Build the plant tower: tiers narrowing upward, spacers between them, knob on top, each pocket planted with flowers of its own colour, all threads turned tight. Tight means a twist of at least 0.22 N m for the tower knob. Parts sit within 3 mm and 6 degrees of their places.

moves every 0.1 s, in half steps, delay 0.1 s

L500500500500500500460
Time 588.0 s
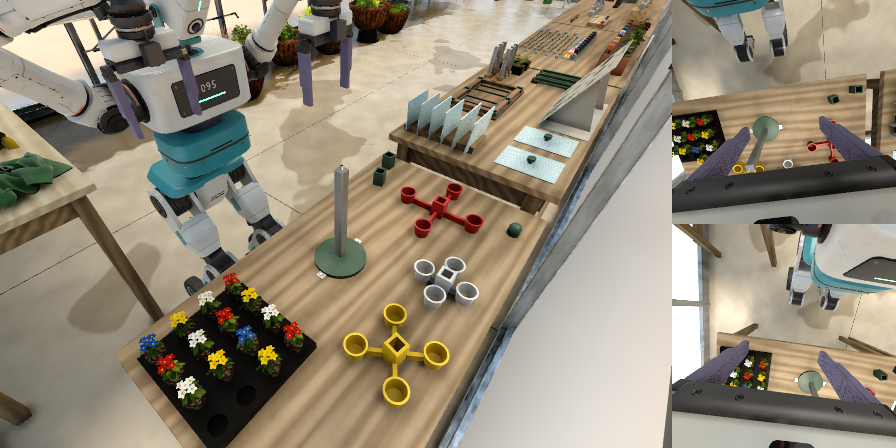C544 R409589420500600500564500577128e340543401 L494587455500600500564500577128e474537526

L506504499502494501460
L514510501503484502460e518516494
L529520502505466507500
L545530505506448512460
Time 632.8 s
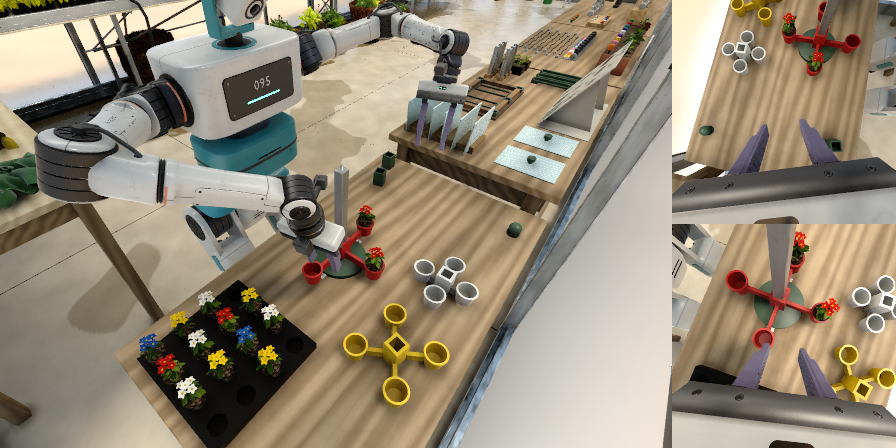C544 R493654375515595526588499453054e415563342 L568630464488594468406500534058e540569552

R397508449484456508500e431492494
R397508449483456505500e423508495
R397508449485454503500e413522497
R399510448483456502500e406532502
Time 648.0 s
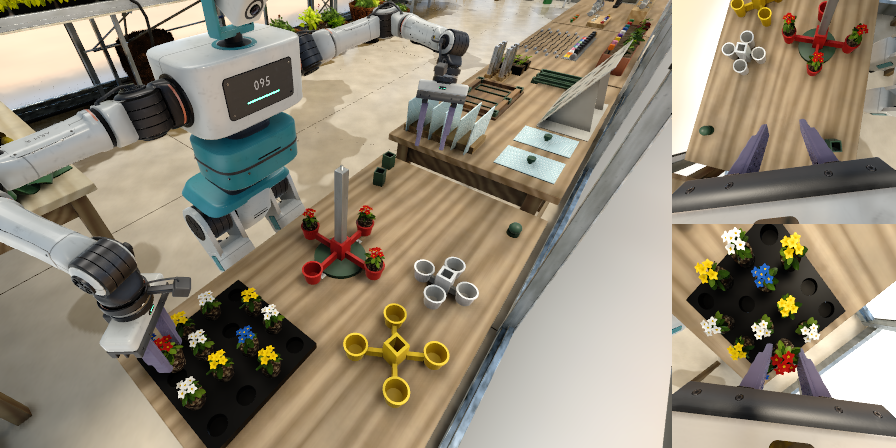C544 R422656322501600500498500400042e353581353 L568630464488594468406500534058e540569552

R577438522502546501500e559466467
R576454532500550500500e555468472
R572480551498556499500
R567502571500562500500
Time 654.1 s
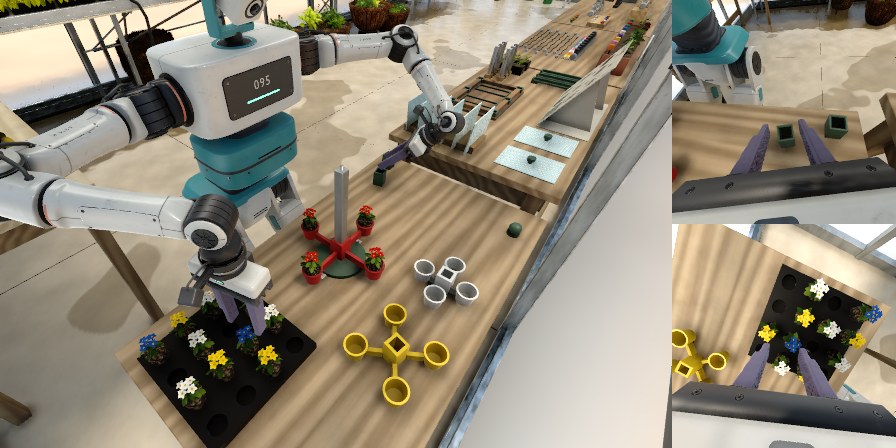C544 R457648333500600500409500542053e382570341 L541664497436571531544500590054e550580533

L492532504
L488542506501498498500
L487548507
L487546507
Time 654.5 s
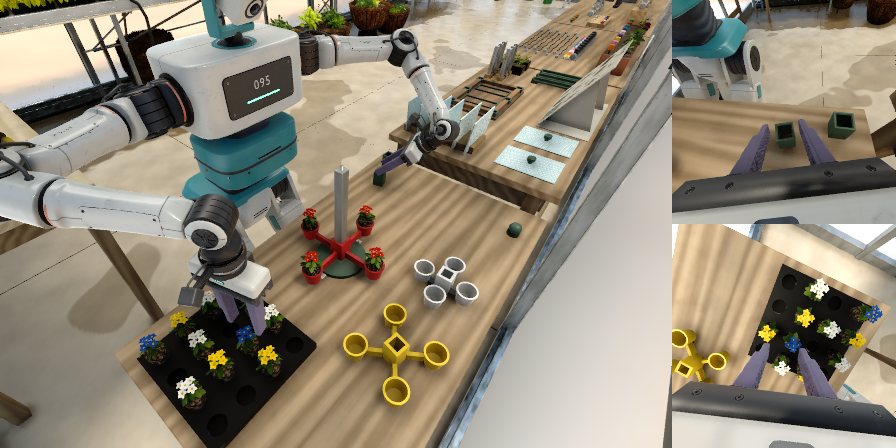C544 R457648333500600500409500542053e382570341 L539672498436571531543500590054e551582532

L489534504e498522503
L493522502e498518503
Le499508502
L500502500
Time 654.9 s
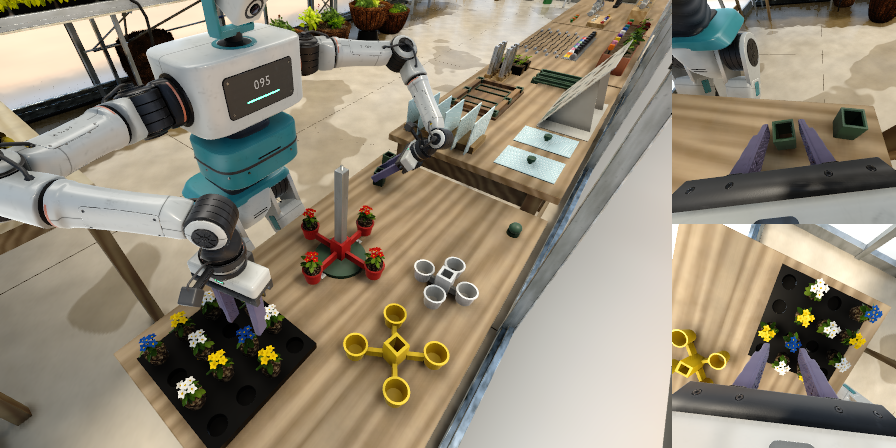C544 R457647333500600500409500542053e382570341 L537679499436571531543499590054e550587532

hold
L500500500498500499460
L500500500498500499460
L500500500500500500460
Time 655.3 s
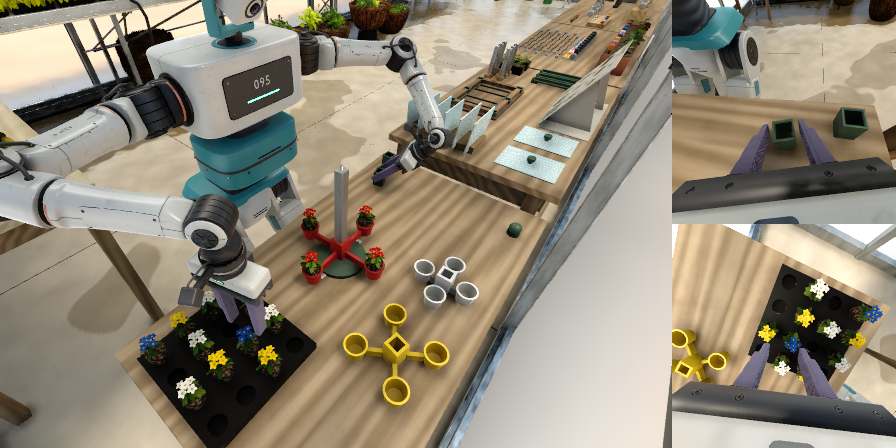C544 R457648333500600500409500542053e383570341 L537679499437571530543500590053e550587532

L500500500500500500460
L500500500500500500490
L500500500500500500490
L500500500500500500490
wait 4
L500488500
L500470497500498500500
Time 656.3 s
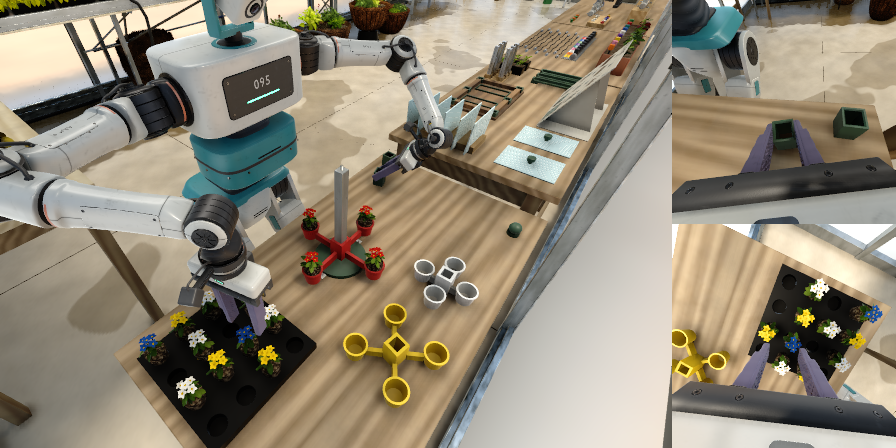C544 R457648333500600500409500542053e383570341 L537679499437571530543500590035e550587532

L495448483500492500500
L488430467502486501500
L483422448502474501500
L476422430499466502500
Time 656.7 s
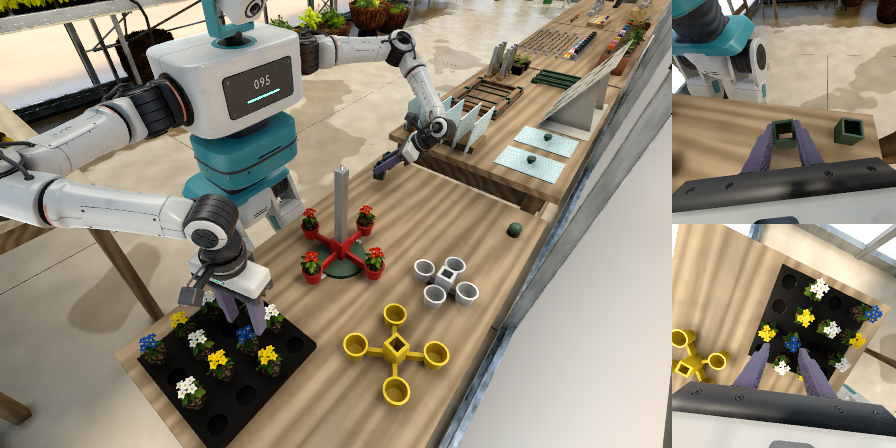C544 R457648333500600500409500542053e383570341 L536668495435571527537499593035e549583536

L474422423499462502500
Re500502500 L475422419500460503500e497476508
L473422418500460503500
L473422418499462502500
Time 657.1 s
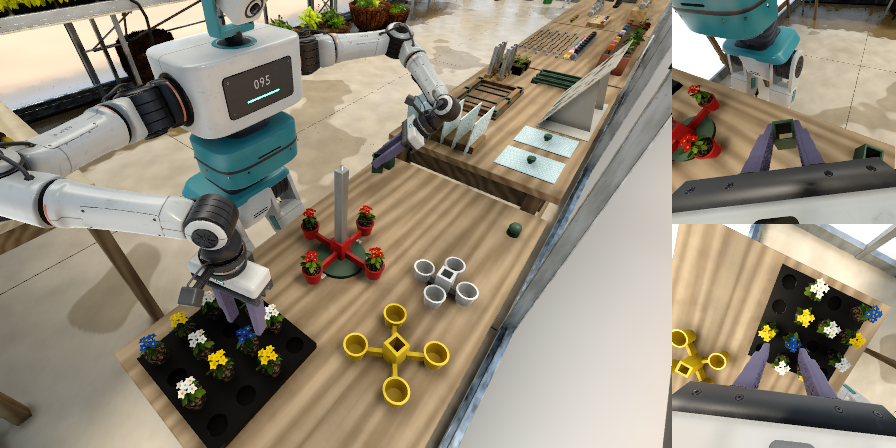C544 R457648333500600500409500542053e383570341 L530651479430571507510500599035e548578539

L475422419499460502500
L478422419499460502500
L478422419499460502500
L478424419499460502500e497476500
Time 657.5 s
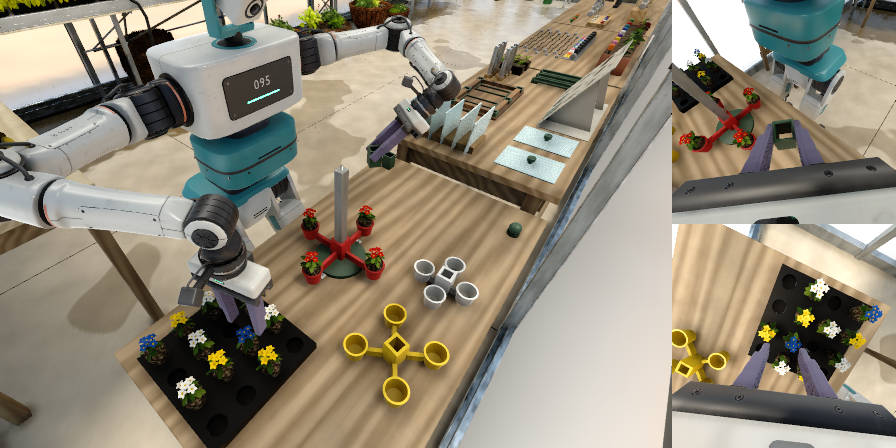C544 R457648333500600500409500542053e383570341 L525633461431571486480500598035e547574540

L478424421500460500500e497468498
L479422420500462500500
L479422420499462502500
L481424421499460502500
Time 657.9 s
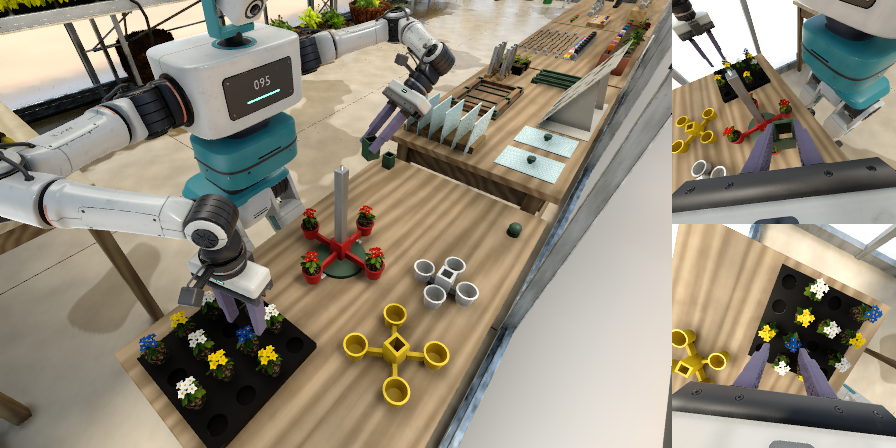C544 R457648333500600500409500542053e382570341 L520616443439571467452500588035e547568539

L481426424499460502500
L483430428499464502500
L488448447499474502500e496462479
L493468467499484502500
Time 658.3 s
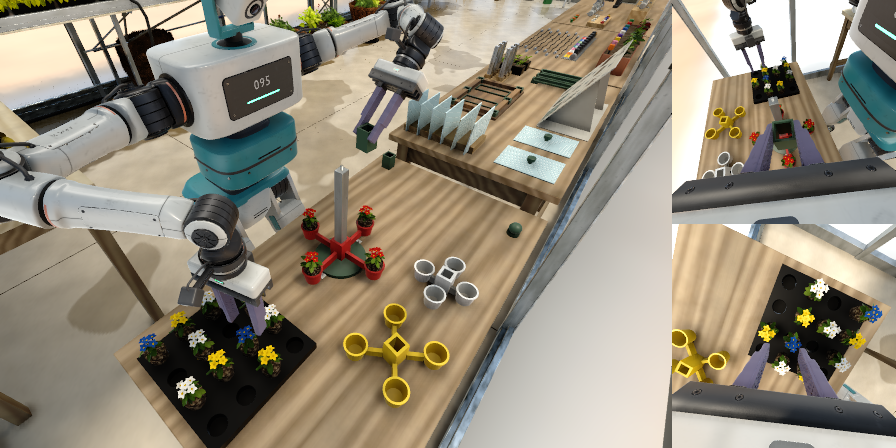C544 R457648333500600500409500542053e382570341 L515599426450571450429500570035e547560534

L497484485500492500500
hold
hold
hold
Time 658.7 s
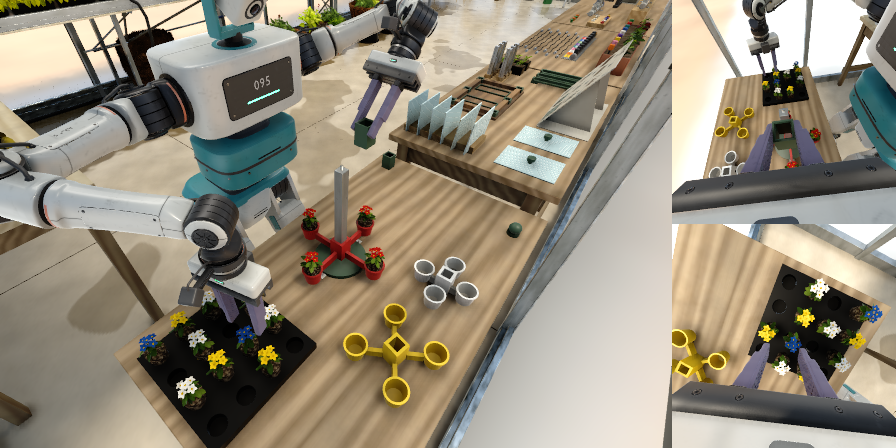C544 R457648333500600500409500542053e382571341 L514595421454571446424500565035e547556532

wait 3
L499502502
hold
L500500500
hold
hold
L495502493
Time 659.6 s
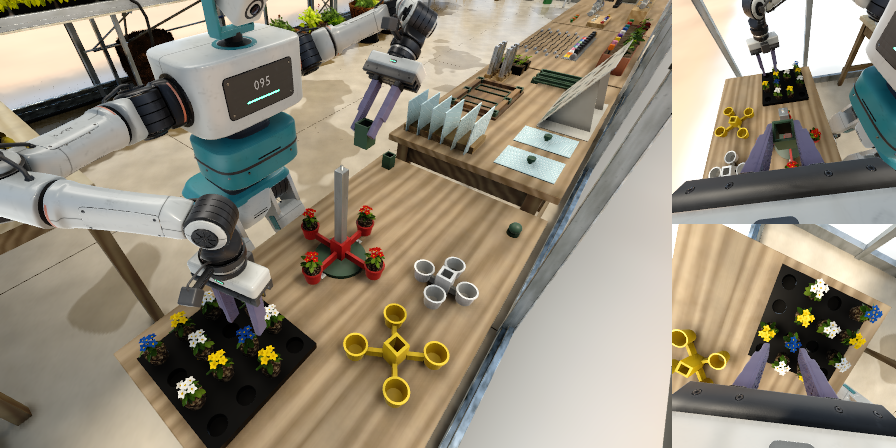C544 R457648333500600500409500542053e382571341 L514595421454571446424500565035e547556532

L487502484
L475504470
L464506459498498499500
L459508452
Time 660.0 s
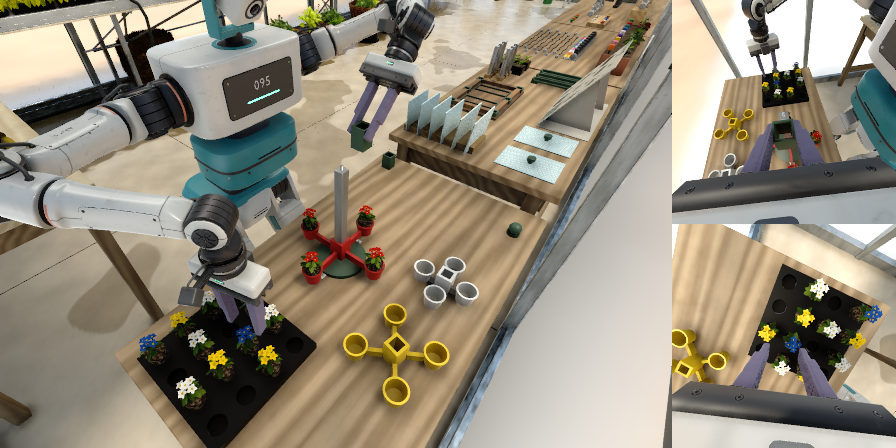C544 R457648333500600500409500542053e382571341 L511595418454571447424500565035e547555528

L460510451
L467512458e500482454
L474514469e499486466
L485520483e502500481
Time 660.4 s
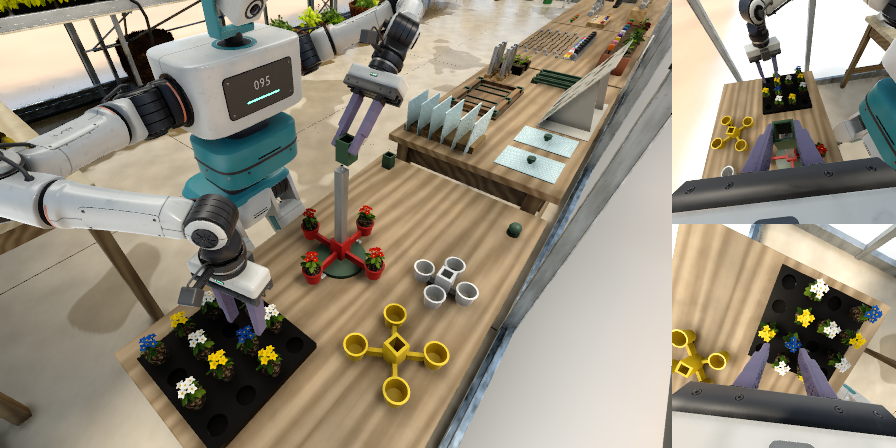C544 R457648333500600500409500542053e382570341 L503598407455571446423500564035e548551517

L497524495e503506492
L500524500e503506500
L500522500
L500516500
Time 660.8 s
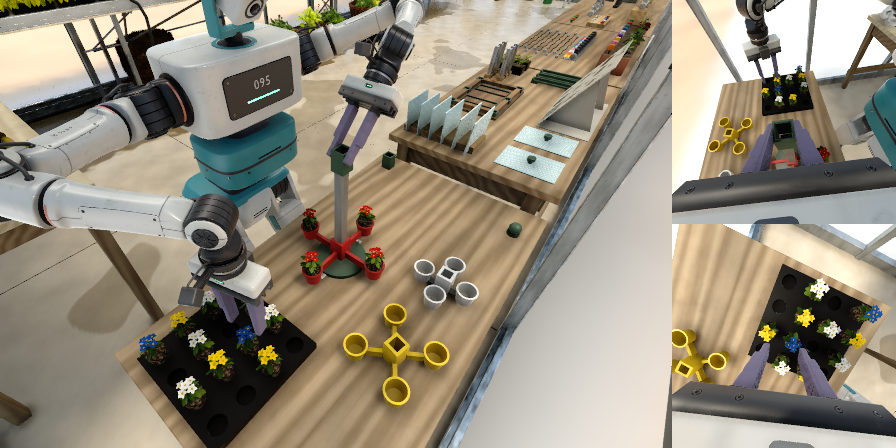C544 R457648333500600500409500542053e383570341 L501602405455571446423500564035e548551515

L502510501
L502506501
L500502500
hold
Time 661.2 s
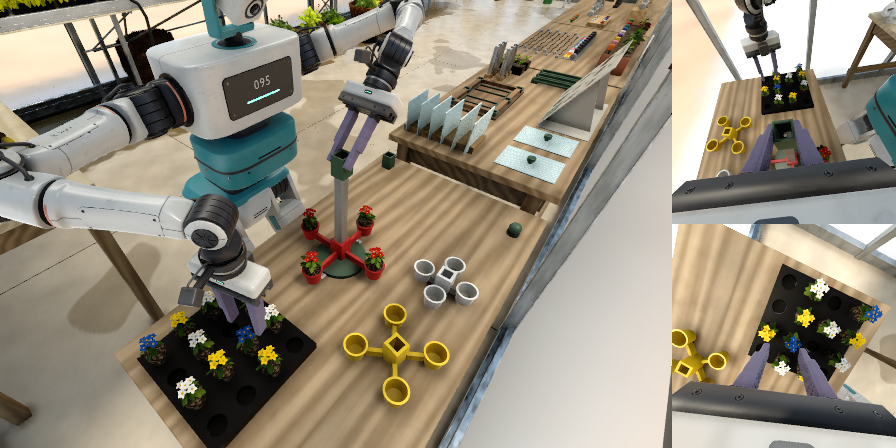C544 R457648333500600500409500542053e382570341 L501605405455571446423500564035e549552515

hold
hold
hold
L500498500
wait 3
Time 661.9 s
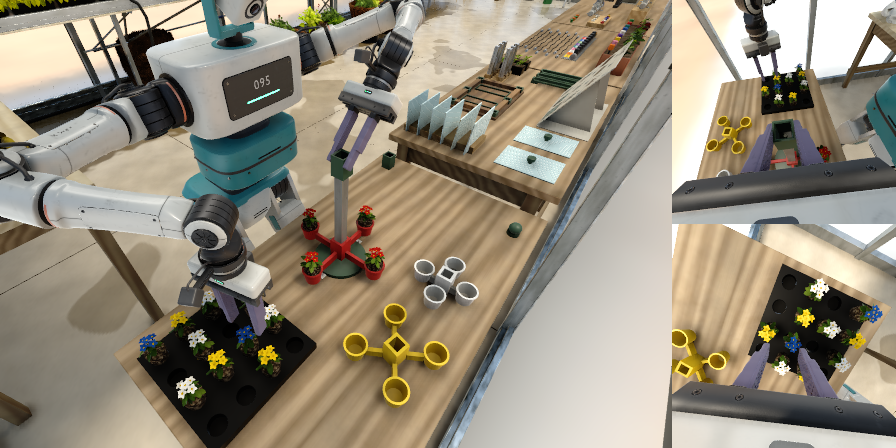C544 R457648333500600500409500542053e382570341 L501605405455571446423500564035e549552515

L500512500
L500528500
L500550500
L500568500
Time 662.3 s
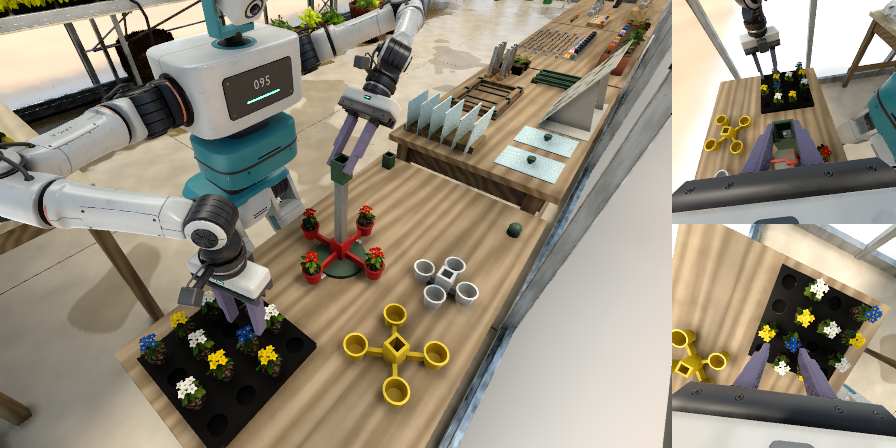C544 R457648333500600500409500542053e382570341 L501610405455571446423500564035e549553514

L500580500
L500586500e508526483
L500588500
L500588500
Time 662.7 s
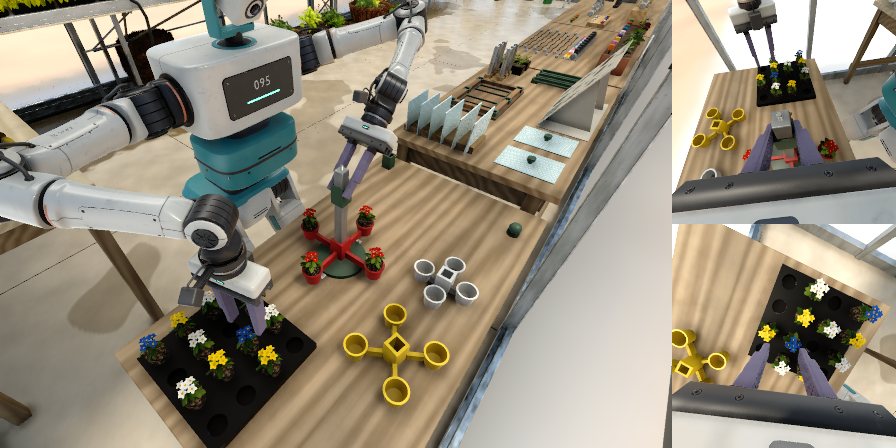C544 R457648333500600500409500542053e382570341 L501628405455571446423500564035e551559512

L500588500
L500586500
L500578500
L500570500
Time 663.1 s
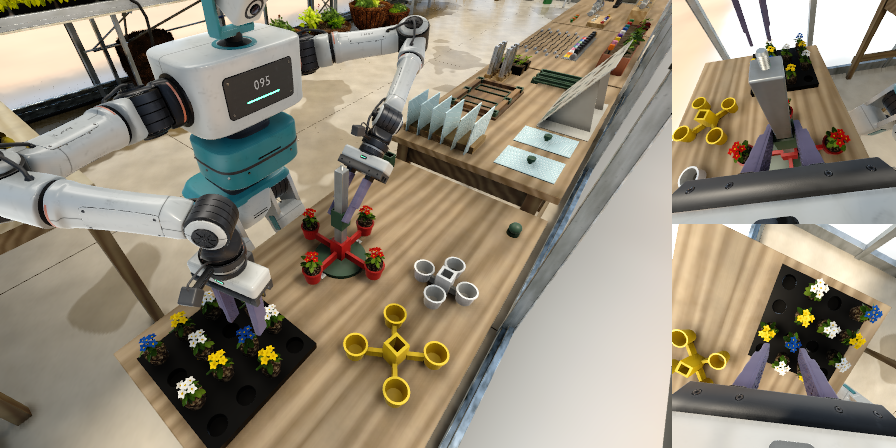C544 R457648333500600500409500542053e382570341 L501647405455571446423500564035e553568507

L502554501e501524483
L500536500
L501520498
L501510498500500500519
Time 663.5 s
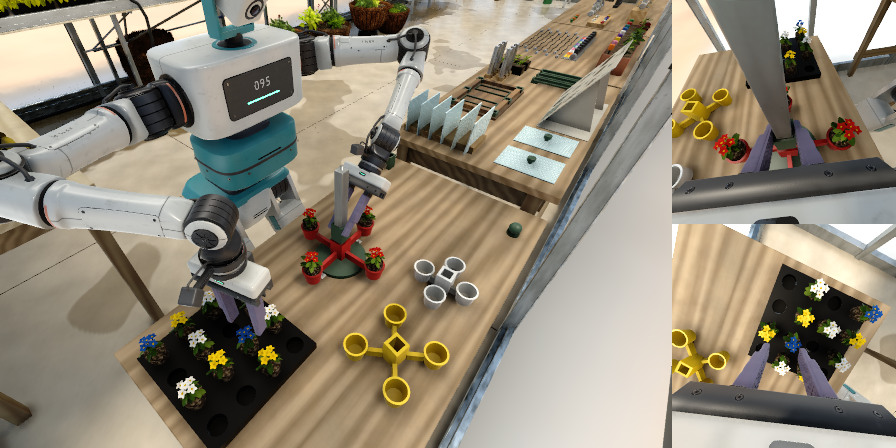C544 R457648333500600500409500542053e382571341 L501658405455571446423500564035e554574504

L500504500
hold
hold
hold
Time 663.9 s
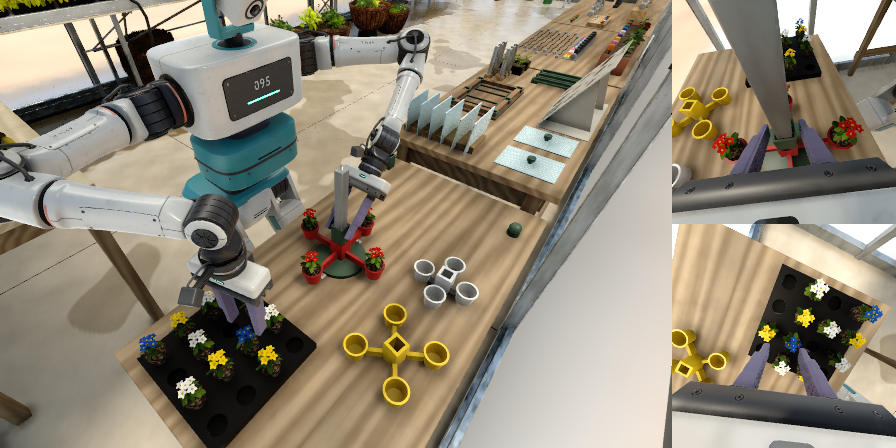C544 R457648333500600500409500542053e382571341 L501659405455571446423500564054e554575503

hold
R513504500499494502505 L508492509
R531508499495486503500 L517484521
R558512500489476504500 L530474536
R580518502483466505500 L542466551
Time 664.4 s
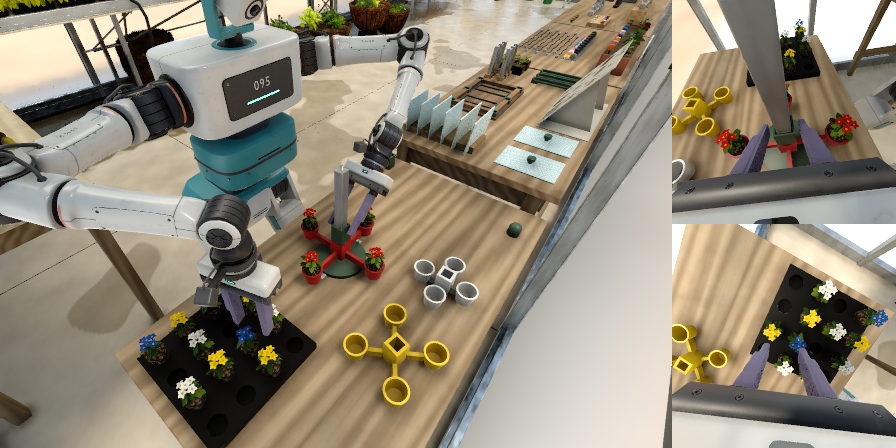C544 R461649333498600497406499535055e387570340 L503656408455571446423500564054e554575507

R594522503479458504500e601488498 L550468565
R601522501478456503500e600492505 L554476576
R604522501479456501500e595500512 L557484583
R603524502478456498500e587508515 L559490587
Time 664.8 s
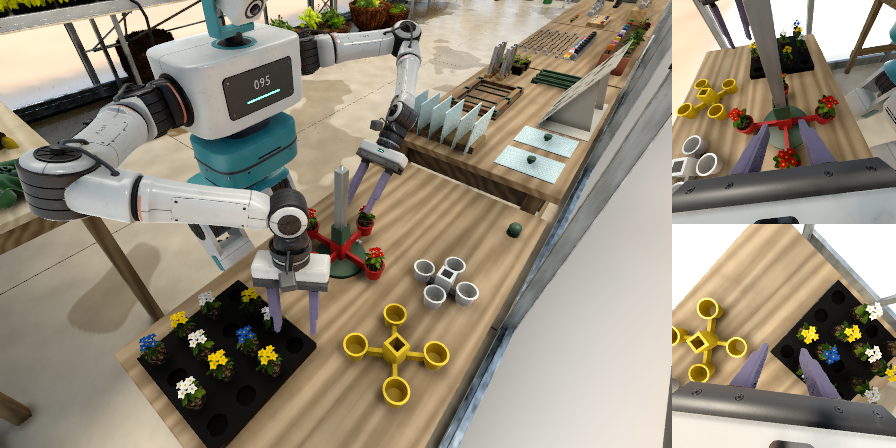C544 R480653333498599483400499509058e408568340 L513650421455571445423501564054e552575527

R604522501478456495500e579508519 L560492588
R606520502479456494500 L562492590
R607520503479454494500 L560494591
R607522503479454491500 L560494591
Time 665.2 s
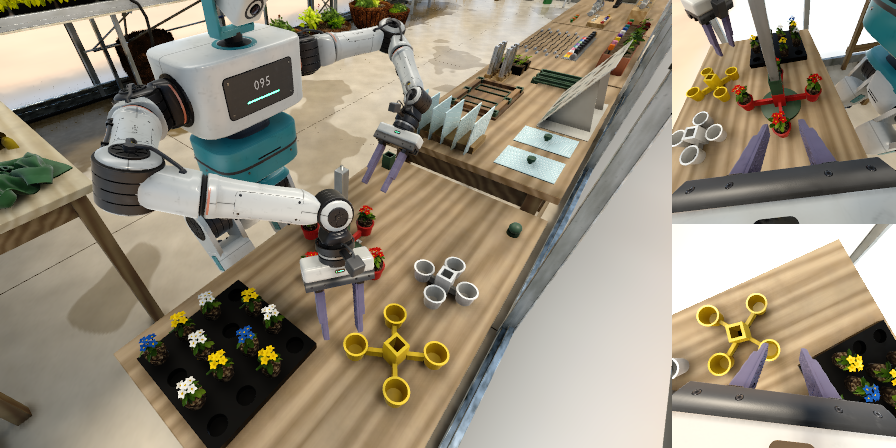C544 R506659334509594467404499471058e427570344 L528648443455570445423501564054e543578548

R603520502482458488500 L562494590
R594518503483462489500 L560494588
R570514502489470491500 L560494586
R544508499492480494500 L555494579
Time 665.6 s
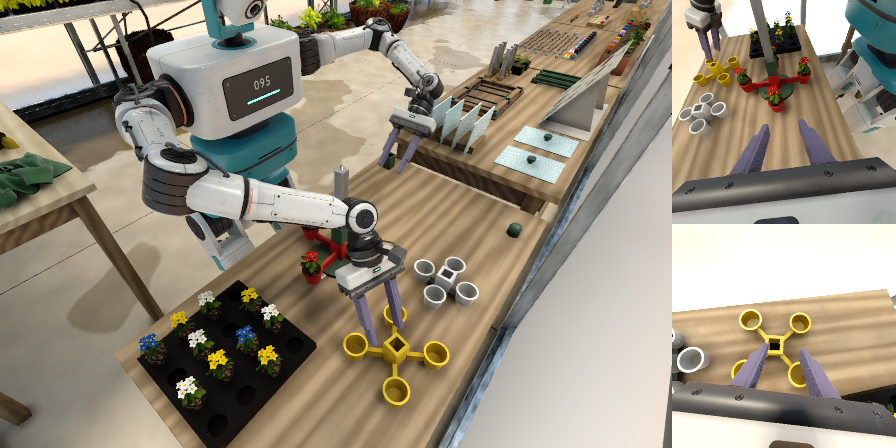C544 R528663335526588461418499443058e440576350 L542646463455570445423501564054e534581561

R521502496 L540496559
L526498538
L515500517
L505500504
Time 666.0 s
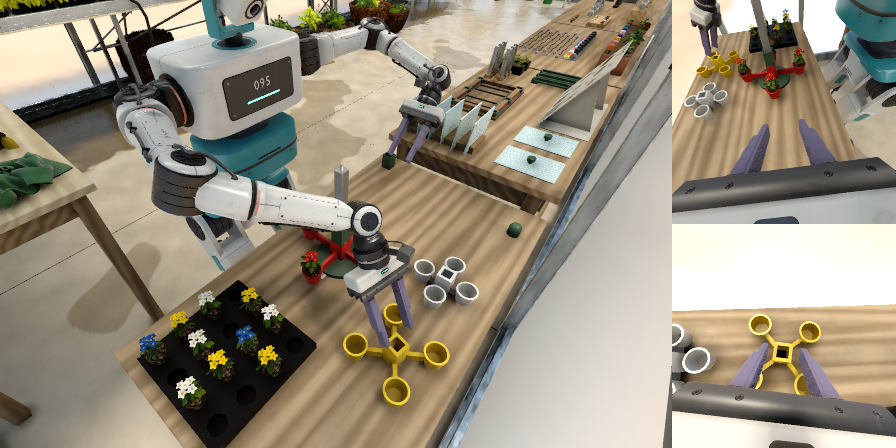C544 R532664335530587460421499438058e442577351 L550645475455570445423501564054e530581565

hold
hold
R501506498
R502516497
R504532495
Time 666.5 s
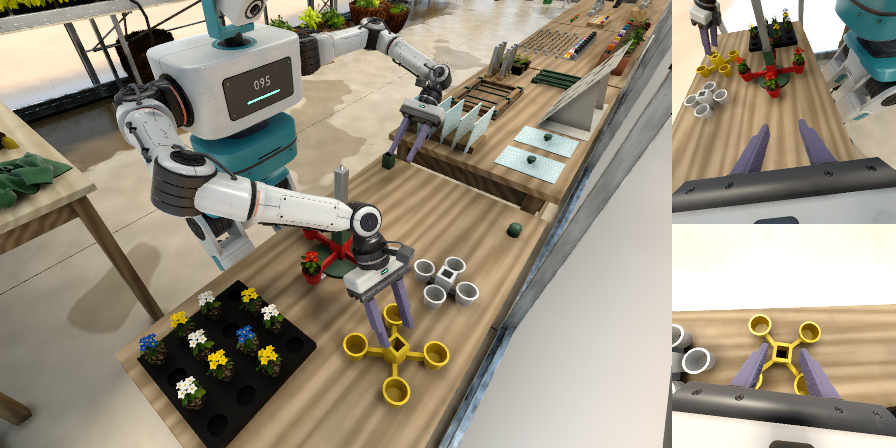C544 R532664335531587460421500438058e442578351 L550645475455571446423500564054e530581565

R508542493
R509548492
R507546491501500498500
R505534494
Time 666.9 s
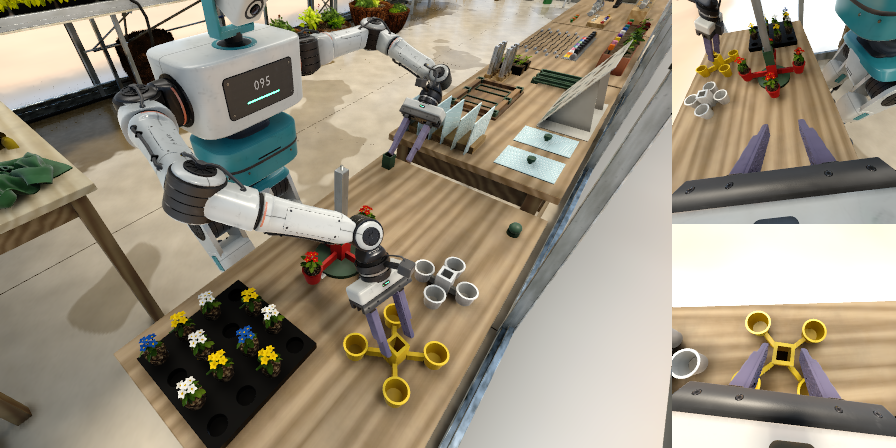C544 R533673333530587460421499438058e444583353 L550645475455571446423500564054e530581565

R502520497e508504506
Re503500502
hold
hold
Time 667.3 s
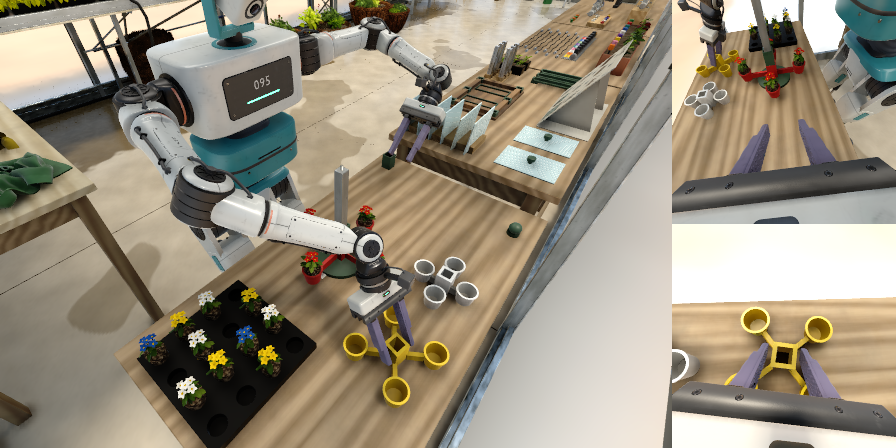C544 R534678332531587461421500438058e446586354 L550645475455571446423500564054e530581565

R500500500500500500460
R500500500500500500460
R500500500500500500460
R500500500500500500460
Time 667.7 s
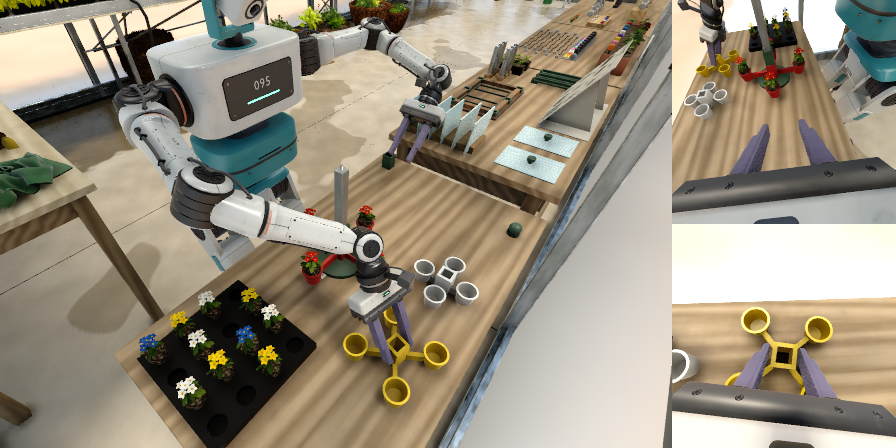C544 R534678333531587461421500438042e446586354 L550645475455571446423500564054e530581565

R500500500500500500490
R500500500500500500490
R500500500500500500490
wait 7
R500488500
R499472502500498500500
R495446509500492500500
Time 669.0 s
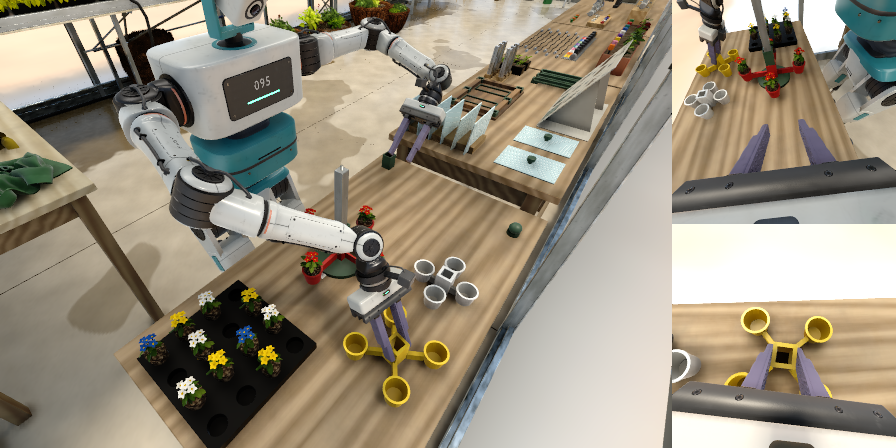C544 R534676333531587461421500438039e445586354 L550645475455571446423500564054e530581565

R489428520500484500500
R483416535500472500500
R477414548500462500500e445440472
R472412555500458500500e440440476
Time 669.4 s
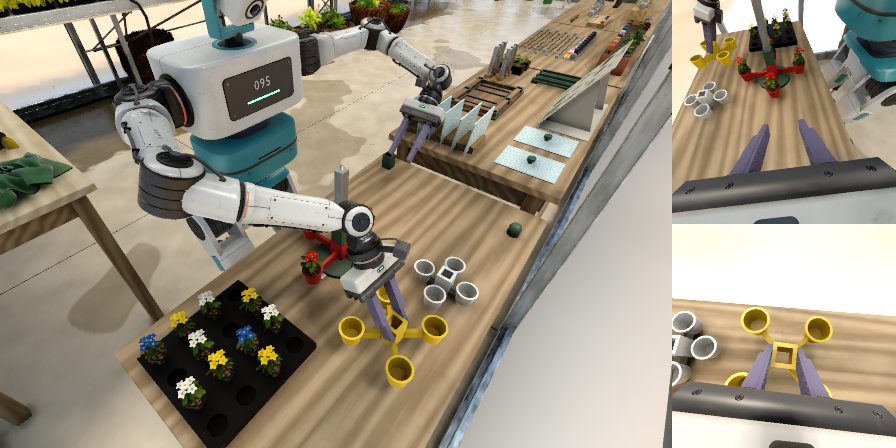C544 R531660338537586466433500426039e438576349 L550645475455571446423500564054e530581565

R470414558502456501500e441444481
R471414559502456501500e443454485
R471412559500456500500
R468412559500456500500
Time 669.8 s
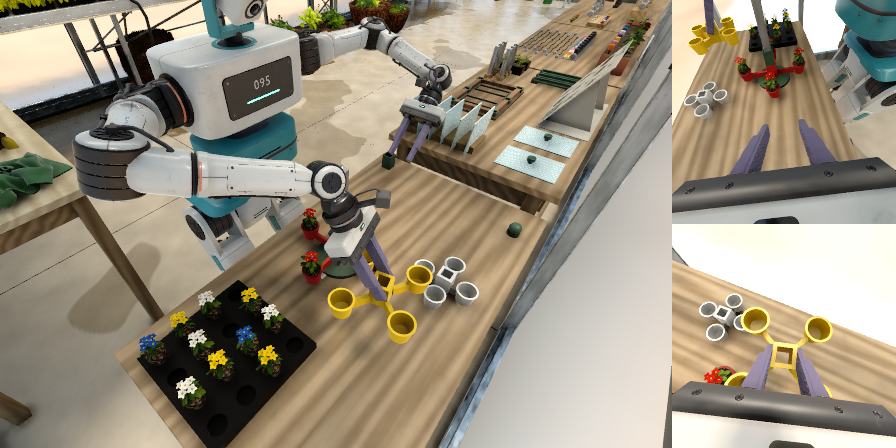C544 R524641351546586480461500408039e425564344 L550645475455571446423500564054e530581565

R468414559502456501500
R468414559502454501500
R468412559500454500500
R468412559500456500500
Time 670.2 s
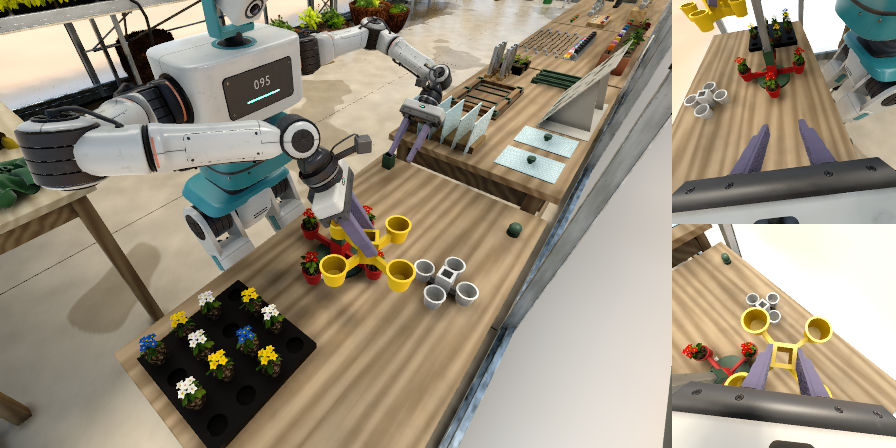C544 R517622364550586497494500400039e413558343 L550645475455571446423500564054e530581565

R468412559500456500500e475476506
R467412558502454501500
R466414560502454501500
R463424563500454500500
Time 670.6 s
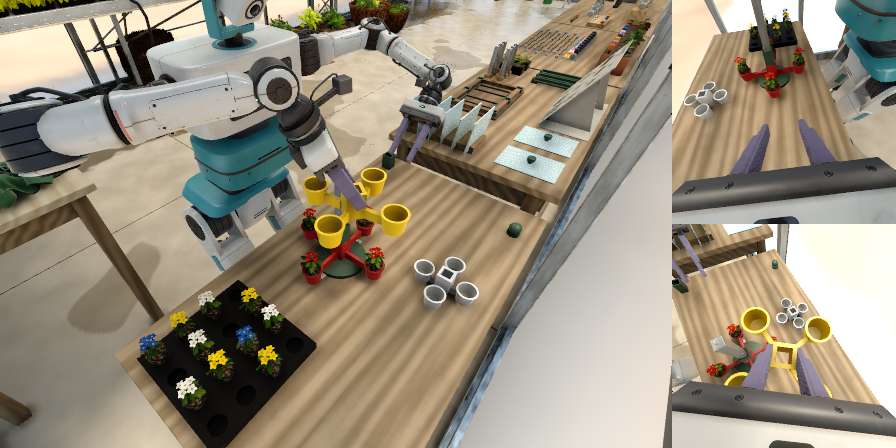C544 R509602377548587514528500404039e407554344 L550645475455571446423500564054e530581565

R461440566500450500500
R457470571502444501500
R456498572502444501500
R465510557500456500500e505508497
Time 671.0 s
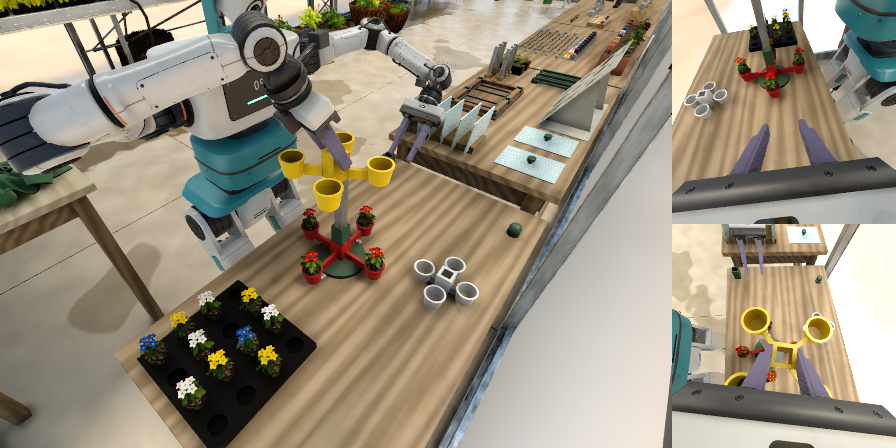C544 R500592392539587531563500422039e406553344 L550645475455571446423500564054e530581565

R476510537500472500500
R488506518502486501500
hold
hold
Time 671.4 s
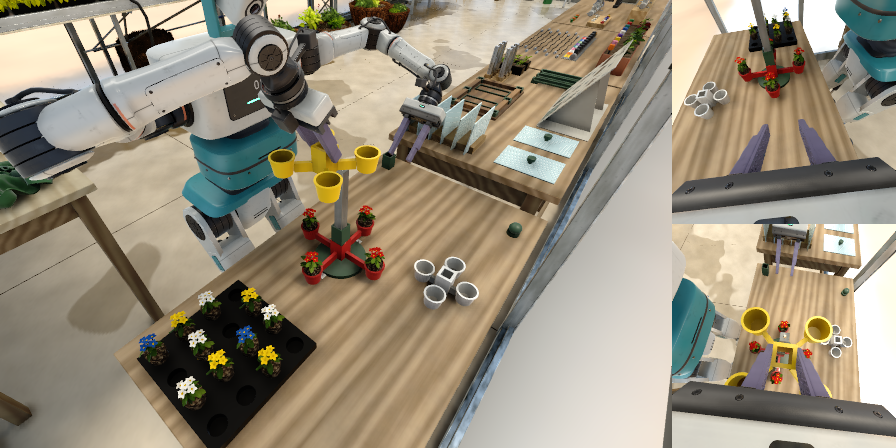C544 R496594399532587538577500436039e407554343 L550645475455571446423500564054e530581565

hold
R505502507
R513504516
R525508530
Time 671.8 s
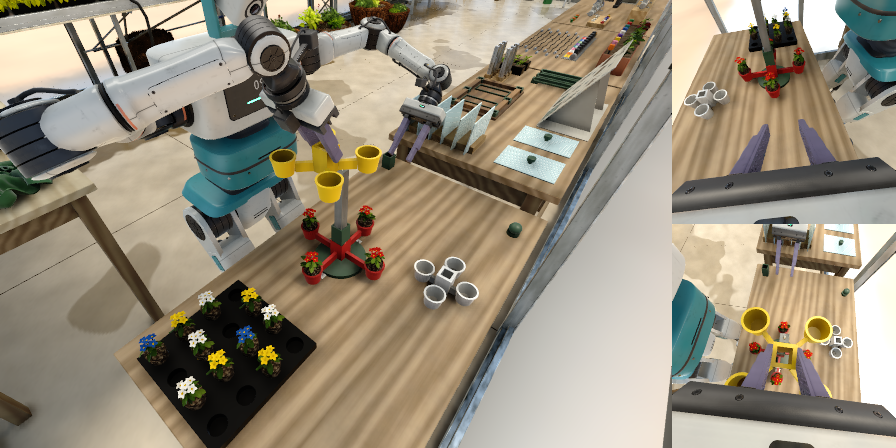C544 R496594399532587538576500435039e408554343 L550645475455571446423500564054e530581565

R535510540
R534514537
R528518530
R515522517
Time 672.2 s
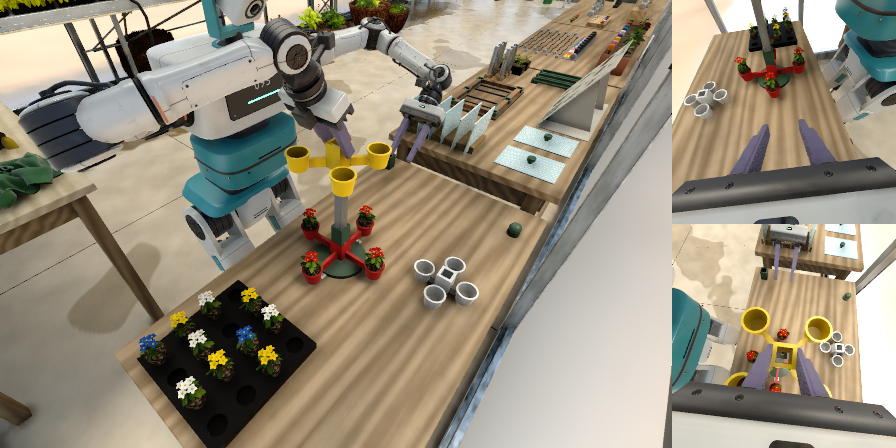C544 R503598408532587538576500436039e417553345 L550645475455571446423500564054e530581565

R505522507
R500524503
R500522500
R500516500
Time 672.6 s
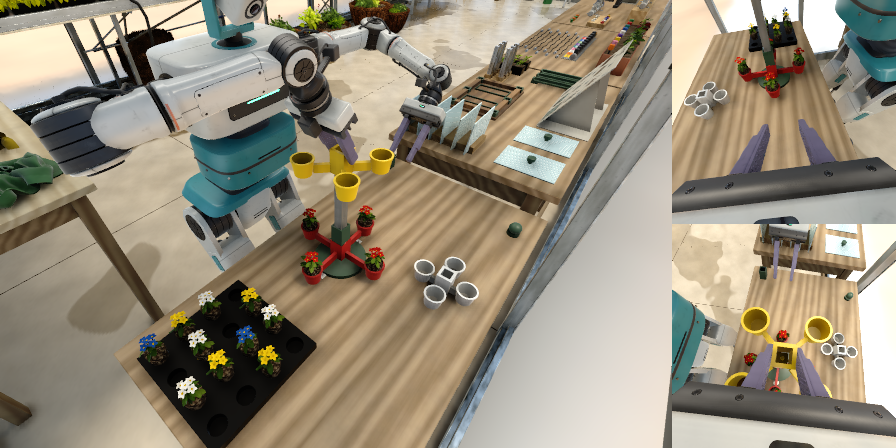C544 R505603409532587538576500435039e419554346 L550645475455571446423500564054e530581565

R500510500
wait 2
R500500500
hold
R500502500
